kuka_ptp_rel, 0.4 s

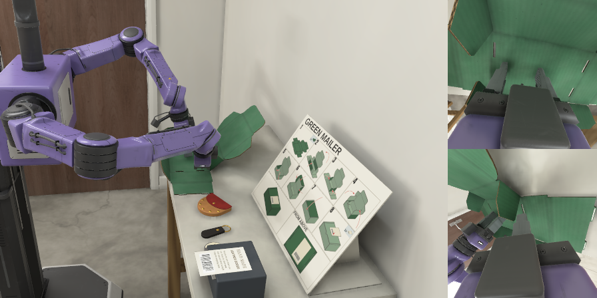R joints 98 52 75 95 -37 -63 51, 547 -128 932, 7 64 -77, -7 -76 -64, 0. L joints 110 22 63 99 -64 -77 96, 517 45 897, 21 0 -98, 0 -100 0, 61. Torso joints 713. Base. Camera 382 -1321 1606, 17 87 -46, 98 -17 6

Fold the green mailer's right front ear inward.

R: PTP_REL {A1 -2.40, A2 17.37, A3 0.33, A4 15.42, A5 0.57, A6 -0.17, A7 -6.50}
L: PTP_REL {A1 -0.14, A2 0.00, A3 -0.04, A4 -0.10, A5 -0.11, A6 0.10, A7 -0.09}
L: GRIP(61.0)
SET_torso({t1 0.8})
